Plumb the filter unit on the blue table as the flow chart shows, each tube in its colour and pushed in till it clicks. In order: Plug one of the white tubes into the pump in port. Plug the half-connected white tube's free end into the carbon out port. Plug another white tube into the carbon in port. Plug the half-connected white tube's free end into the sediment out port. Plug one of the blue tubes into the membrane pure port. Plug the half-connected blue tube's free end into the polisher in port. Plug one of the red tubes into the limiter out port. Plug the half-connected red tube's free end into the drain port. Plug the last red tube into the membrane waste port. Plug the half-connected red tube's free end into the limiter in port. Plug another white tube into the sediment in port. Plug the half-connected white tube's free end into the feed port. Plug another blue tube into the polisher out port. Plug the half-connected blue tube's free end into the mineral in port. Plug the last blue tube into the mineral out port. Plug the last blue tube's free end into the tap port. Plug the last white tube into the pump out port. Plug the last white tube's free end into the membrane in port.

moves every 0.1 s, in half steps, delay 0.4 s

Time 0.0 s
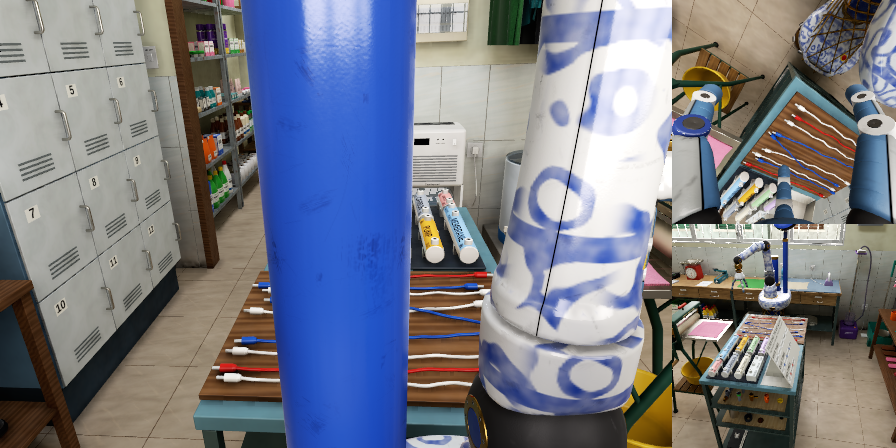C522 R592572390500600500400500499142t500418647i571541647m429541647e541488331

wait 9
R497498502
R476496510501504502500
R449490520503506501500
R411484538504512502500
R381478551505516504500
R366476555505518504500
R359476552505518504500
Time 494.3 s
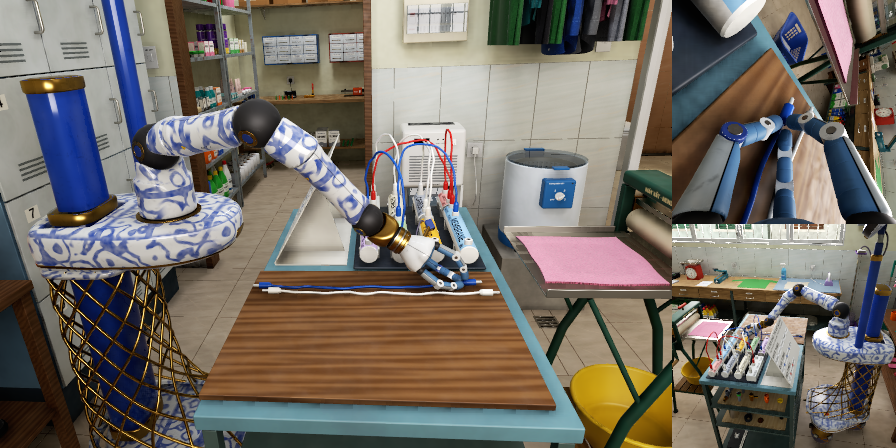C522 R563632487582554481506458409007t500489646i510506647m490507646e457539486

Rt500504499i496498498m503496498
Rt500508496i489493495m510492494
R499502498i489493495
R499492498i490494495
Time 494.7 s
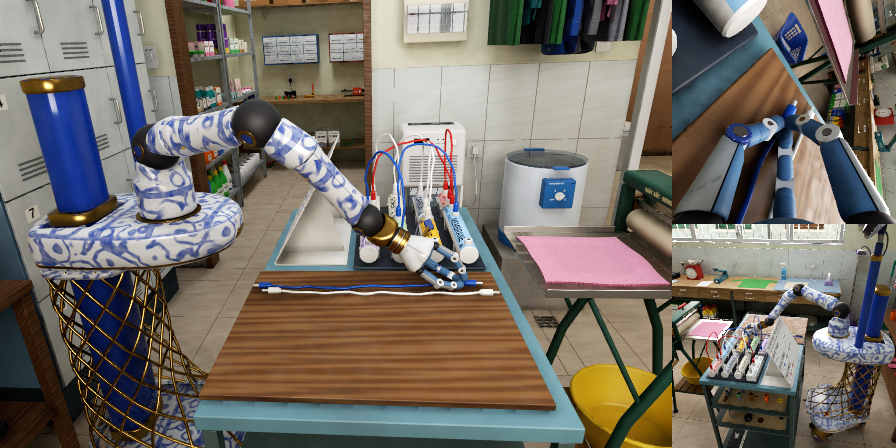C522 R563632487582554481506458409003t500492648i508505648m491507648e457539486

R495474499503502501500
R480446502512502505500
R464422505522504510500
R440404508542506517500
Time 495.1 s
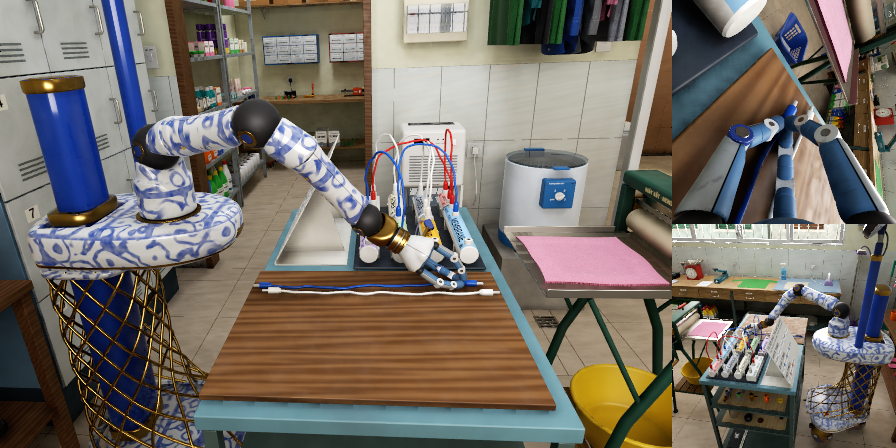C522 R563631487582554481506458409001t500492648i506504647m492507648e457539486

R420398510558508524500
R407394511565512527500
R405396516560514527500
R404394519555516526500
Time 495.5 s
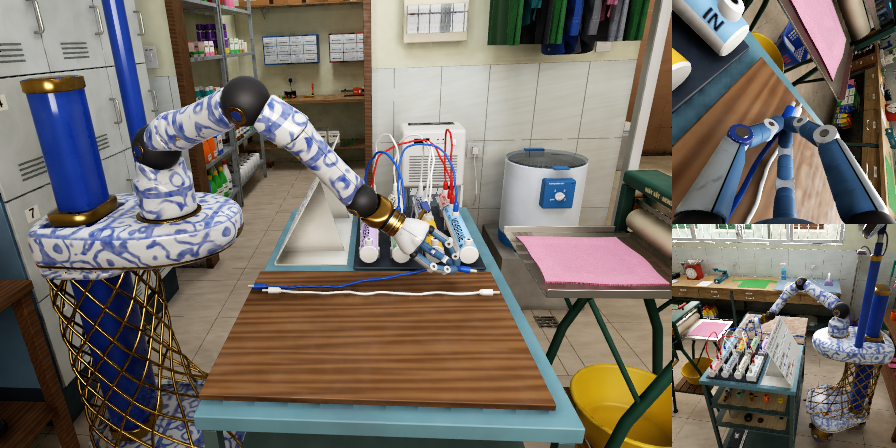C522 R557620488579559485506469405001t500492648i505504647m492507648e453528485

R403392517548516527500
R404394514544516528500
R404394510540516530500
R403394501538516529500
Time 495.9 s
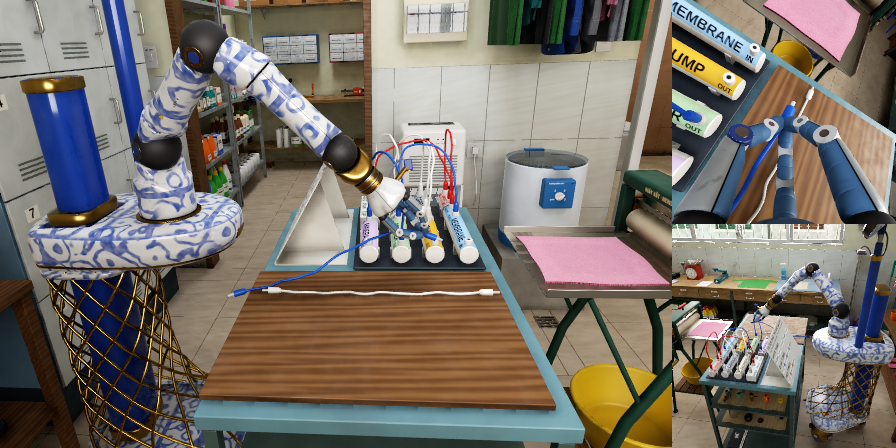C522 R538598492567574507498512401000t500492648i505504647m492507648e436502488

R403392496536514530500
R404394491533512532500
R404394487531510533500
R406394481529508534500
